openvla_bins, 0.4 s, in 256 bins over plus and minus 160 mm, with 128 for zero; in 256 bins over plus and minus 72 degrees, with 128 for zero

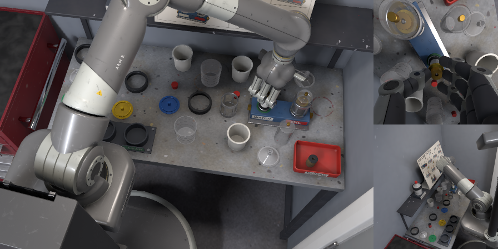R 253 -99 1243, -3 49 87, -65 66 -39, 20, tips 0 -21 175, 30 15 176, 0 22 179, -30 15 176. Base. Camera 1199, -1 -44 -90

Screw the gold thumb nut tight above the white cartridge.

129 129 127 128 163 198 8 128 128 128 128 127 128 128 126 127 128 127 128 128 128 128
